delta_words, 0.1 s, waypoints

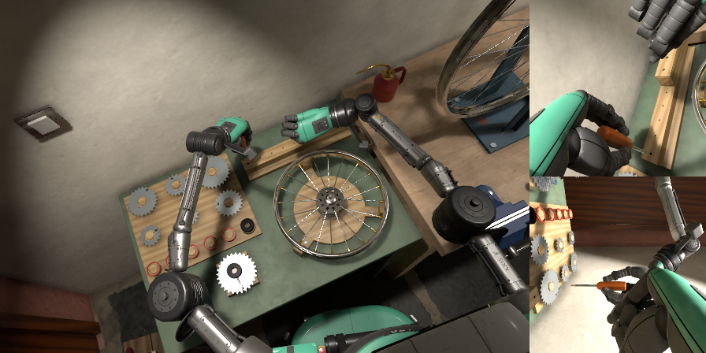R -46 930 535, -69 57 44, -67 -29 -69, 0, tips 21 44 80, 18 47 124, 6 44 75, -10 40 66, -23 39 60. L -169 951 506, 1 100 0, -36 1 -93, 11, tips 15 -32 124, 24 -59 125, 5 -58 125, -10 -42 56, -22 -41 51. Base. Camera 1181, -10 91 39, 99 11 0

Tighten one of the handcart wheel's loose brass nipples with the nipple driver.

R right 1 up 1 near 1 tipaway 0t500500500i499501500m500500500r500500501l500500500 L right 0 tipaway 1 close 11t502481493i498511496m500509496r500500500l500500500 B475480535
